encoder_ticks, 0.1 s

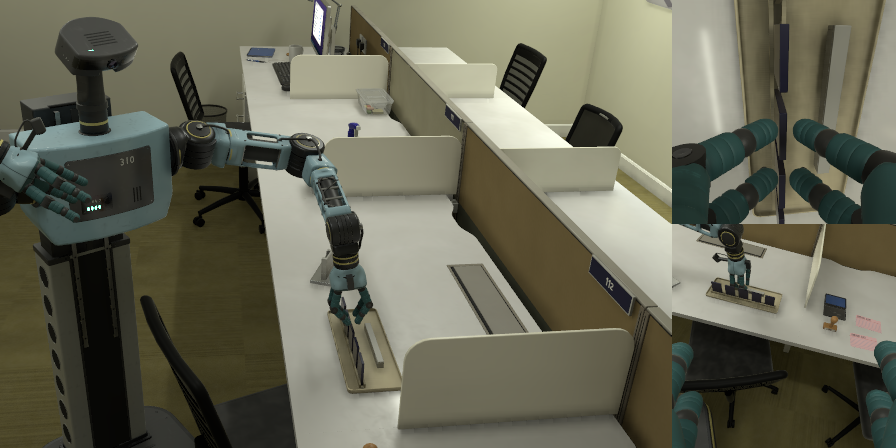R joints 60 61 -8 119 -67 89 -106, 402 -182 1258, 36 74 -57, 93 -33 16, 112, tips 19 -66 131, 19 66 131, -19 66 131, -19 -66 131. L joints 65 71 -79 96 74 -72 -94, 491 395 844, 14 5 -99, 50 86 12, 9, tips 19 13 130, 19 -12 129, -19 -12 129, -19 12 129. Torso joints 687. Base. Camera 1592 -606 1790, -69 59 -43, 64 77 4
2736,2738,1952,3403,1289,3065,846,112,19,-66,131,19,66,131,-19,66,131,-19,-66,131,2786,2850,1148,3137,2888,1227,983,9,19,13,130,19,-12,129,-19,-12,129,-19,12,129,687,0,0,2048

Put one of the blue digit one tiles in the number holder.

2735,2738,1953,3404,1290,3065,846,112,19,-66,131,19,66,131,-19,66,131,-19,-66,131,2791,2776,1150,3006,2955,1170,905,0,19,7,128,19,-2,125,-19,-2,125,-19,2,125,687,0,0,2048
